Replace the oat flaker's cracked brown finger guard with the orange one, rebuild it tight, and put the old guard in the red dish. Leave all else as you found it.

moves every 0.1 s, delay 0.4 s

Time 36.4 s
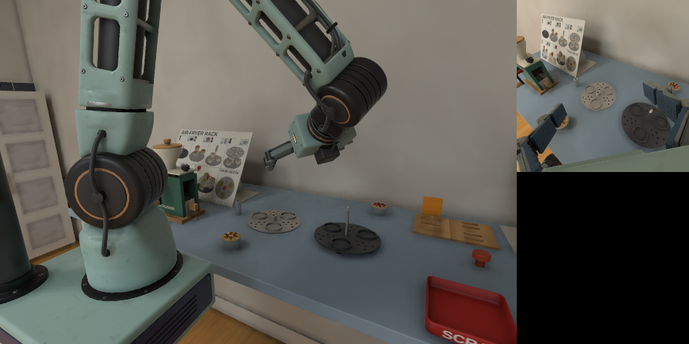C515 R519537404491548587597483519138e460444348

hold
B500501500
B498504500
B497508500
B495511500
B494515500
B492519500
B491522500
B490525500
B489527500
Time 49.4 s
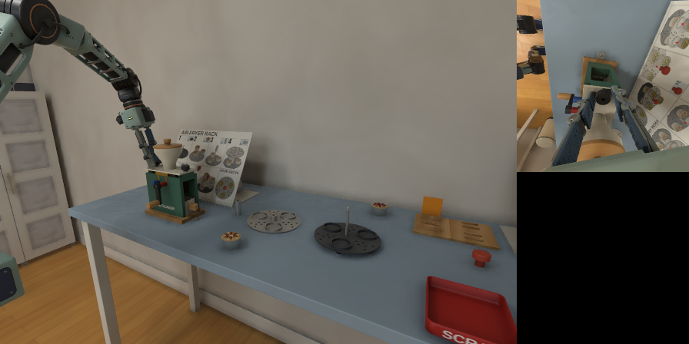C515 R402552487525597494524500597034e378461406

R501501501499534500500
R500501500500508500486
R499500499501478500500
R498499499501453500500e494483485
R498499499500442499500
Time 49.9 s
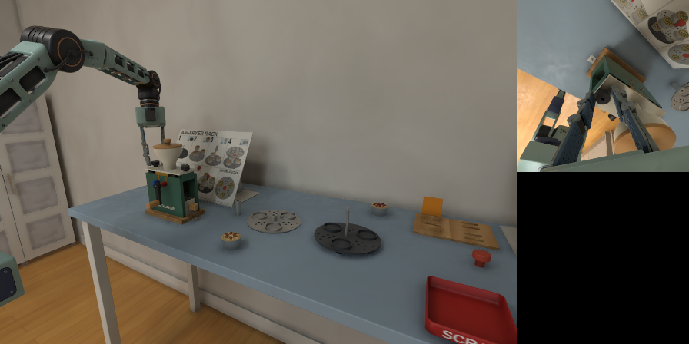C515 R403551488506597475597500523032e381474420

R498499498500442500500
R499499498500443500500e500476470
R499499497500442500490
R500499497500443501500
R500499497500447501500
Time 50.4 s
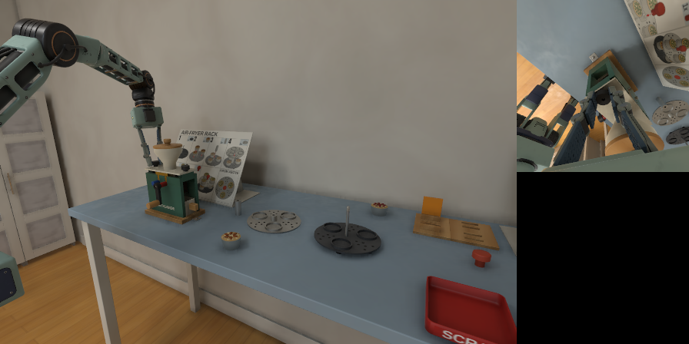C515 R403552487517597481575500566025e378469415

R500499498500467500500
R500499499500489500500
hold
hold
hold
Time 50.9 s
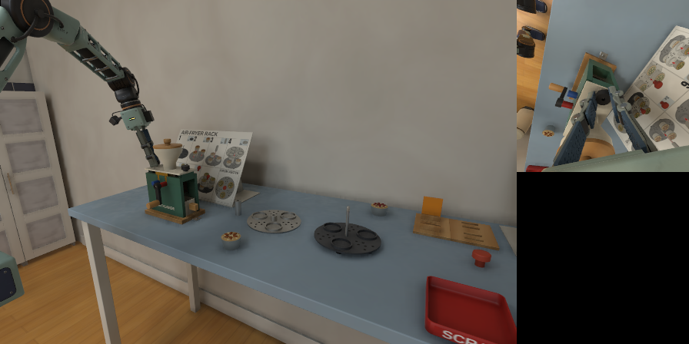C515 R402552486525597506477500597024e379457398

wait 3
R500498499
hold
hold
R500498499500499500505
R500498499500503500510
R500498500500524500509
R500500503500546501500e499515527
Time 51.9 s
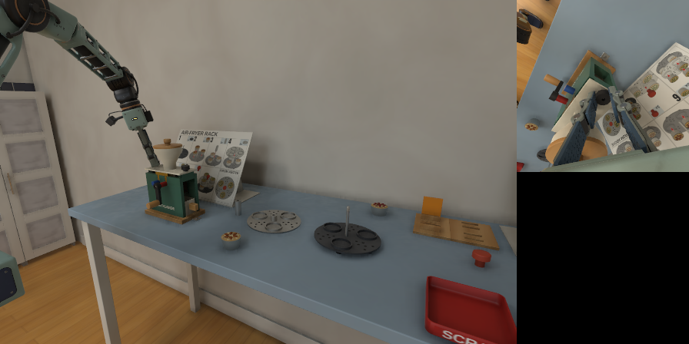C515 R402552486524597509467500595024e379456397

R499502505499557501500
R501502503499559500500
R501500502499558500500
R502500502499558500500e506525527
R503501501500557500500
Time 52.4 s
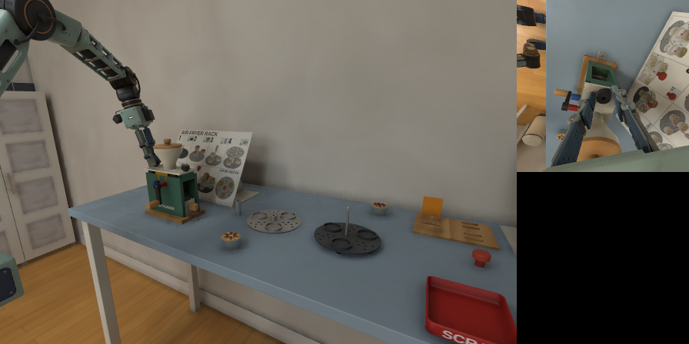C515 R402551487525597497513500599034e379459402

R503501500500554500494
R502500501500534500500
R501500501500509499485
R499500500500478499500
R498500499500453500500
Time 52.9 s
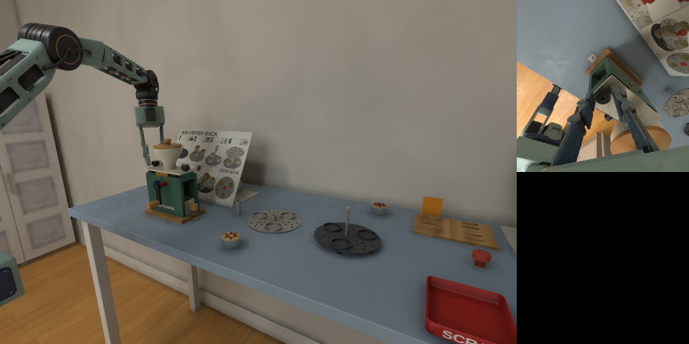C515 R403551488508597476594501533034e380472418

R498500498500442500500e495478478
R498500497500442500500
R499500497500442500500
R500500497500441500490
R500500496500442500500e504480465
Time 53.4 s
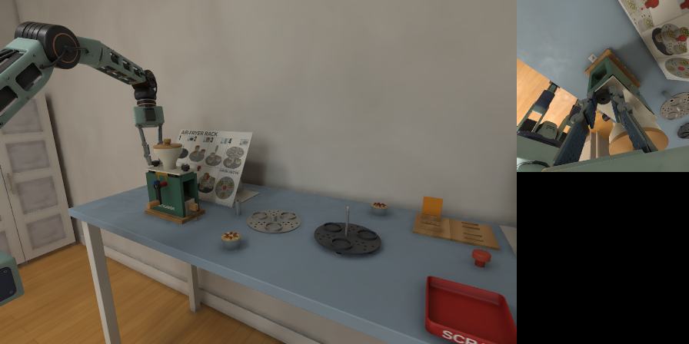C515 R403551488515597479582500557025e379471418

R501500497500446500505e507484467
R501499497500466500500
R501500499500491500510
R500500500499522500509
R499500503499547501500
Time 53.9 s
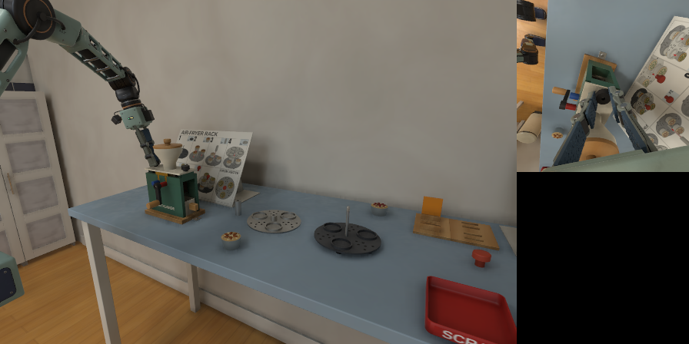C515 R402551486526597504486500599025e379458401

R499500504499558501500
R501500503499560500500
R502500502500558499500e503524531
R502501502500559499500
R503501501500559500500
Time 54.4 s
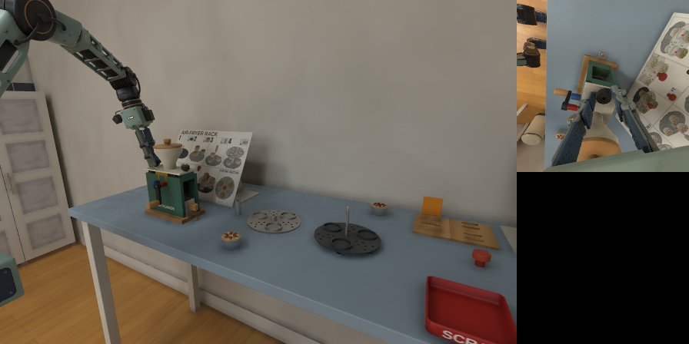C515 R402551486525597497513500599034e379459402

R503501501500554500494
R502500501499535500500
R500500501500508500487
R499500500501477500500
R498500499501453500500e495483485
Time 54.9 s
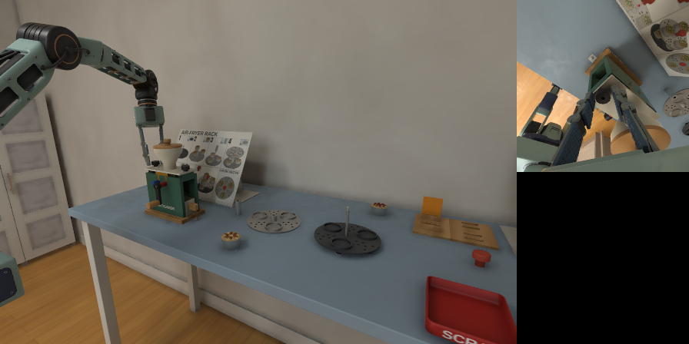C515 R403551488508597476595500533034e379471418

R498500498500443499500
R498500497500441500500
R499499497500441500500
R500499497500443500490e503477468
R500499496500442500500
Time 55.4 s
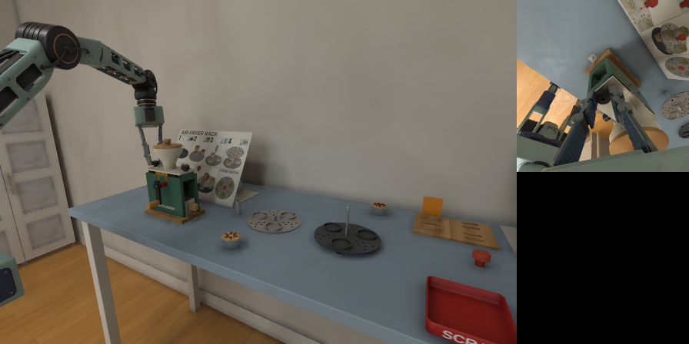C515 R403551488514597479583500556025e379471418

R501499497500446500505
R501499498500467500500
R501499499499492500510
R500499500499523500509
R499500503500547501500
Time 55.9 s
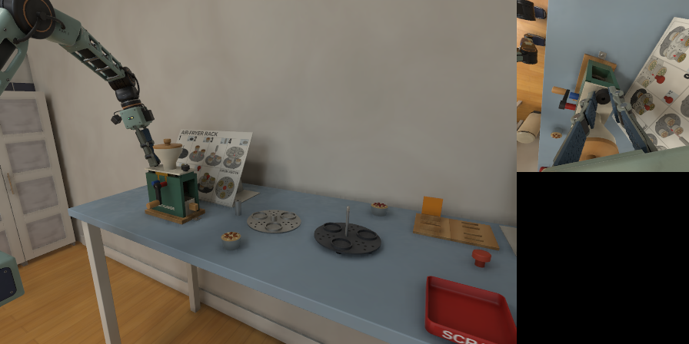C515 R402551486526597504486499599025e379458401

R499501504500557501500e499521534
R502501503499559500500e502524534
R502501502499559500500
R501500502499557500500
R502500501500558500500
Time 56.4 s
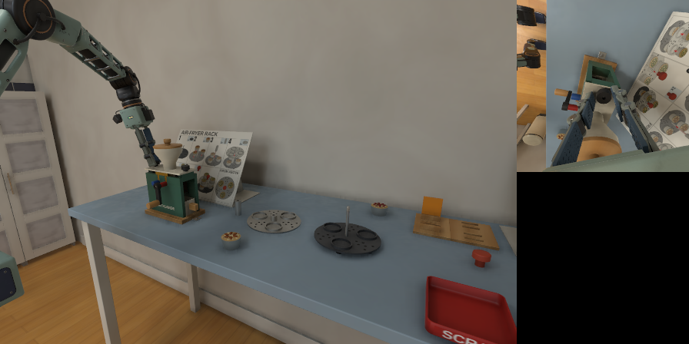C515 R402551486525597497513500599034e378459402

R503501501500555500494
R502501501499533500500
R501500501499509499484
R499500499501478499500e499492493
R498500499501453500500
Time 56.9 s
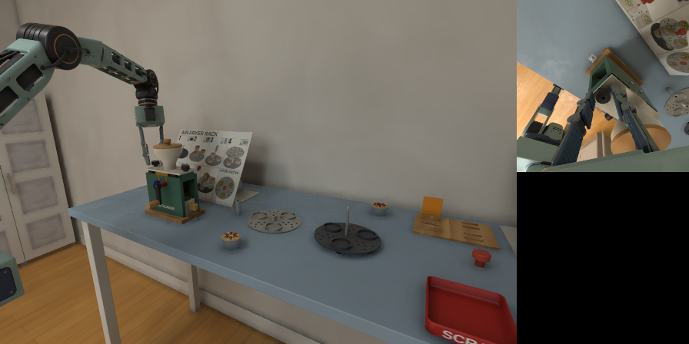C515 R403551488508597476595500533034e379471418

R498499498500443500500
R499499497500441500500
R499499497500441500500e500475469
R500499497500442500490
R500499496500442500500
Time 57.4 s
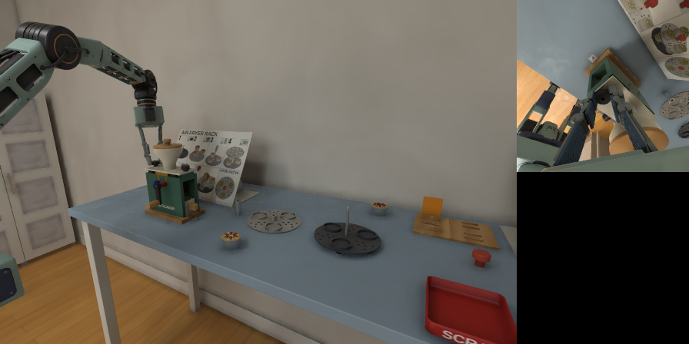C515 R403551488514597479583500556025e379471418

R501499496500446500505
R501499497500466500500
R501499499500492500510
R501499500499523500509
R499500502499547501500e499515529
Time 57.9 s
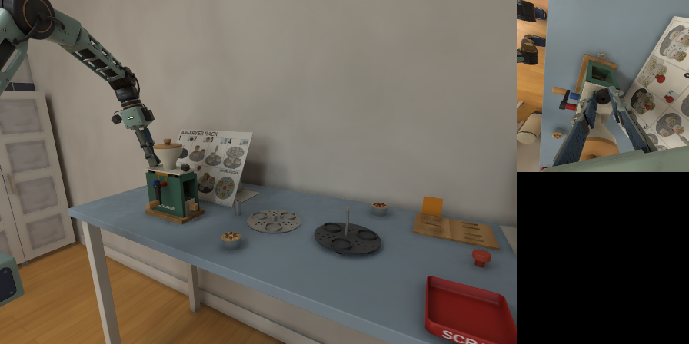C515 R402551486525597504485500599025e379458401

R499501505499558500500
R502501503499558500500
R501500502500559500500
R502500502500560500500
R502501502499559500500e509526524
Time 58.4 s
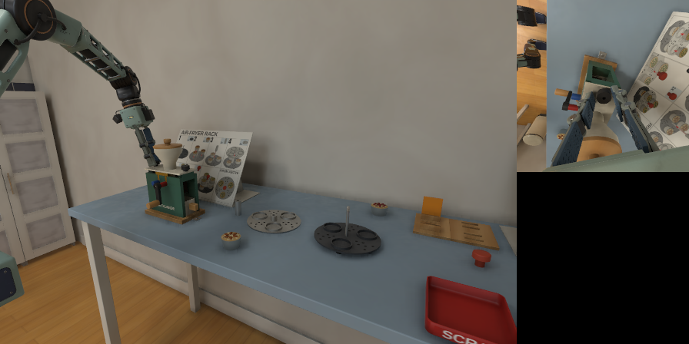C515 R402551486525597497513500599034e379459402

R503501501499553500497
R503500500500533500500
R500500500500513500500
hold
hold
